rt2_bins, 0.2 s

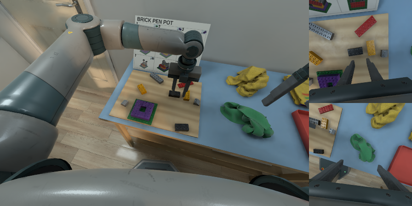R 369 -420 237, 0 0 -100, 0 -100 0, 128. L 513 -93 75, -1 1 -100, -14 -99 -1, 43. Camera 125 2 563, 55 4 -84, 7 -100 0

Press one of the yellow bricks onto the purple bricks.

0 128 128 128 128 128 128 0 141 106 119 128 128 129 169
